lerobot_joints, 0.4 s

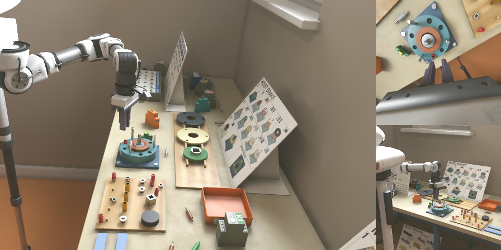R joints -46 100 78 120 75 96 126, 631 -108 128, 0 0 -100, -38 -93 0, 17. Torso joints 608. Base. Camera 692 -1167 684, 13 88 -45, 99 -9 11
{"j1.pos": -45.8, "j2.pos": 99.7, "j3.pos": 77.5, "j4.pos": 120.0, "j5.pos": 75.4, "j6.pos": 95.7, "j7.pos": 126.2, "grip.pos": 16, "t1.pos": 607.7, "forward.pos": 0.0, "left.pos": 0.0, "turn_left.pos": 0.0}

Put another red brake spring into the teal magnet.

{"j1.pos": -30.8, "j2.pos": 102.3, "j3.pos": 79.1, "j4.pos": 114.3, "j5.pos": 74.1, "j6.pos": 94.6, "j7.pos": 118.3, "grip.pos": 20, "t1.pos": 607.7, "forward.pos": 0.0, "left.pos": 0.0, "turn_left.pos": 0.0}
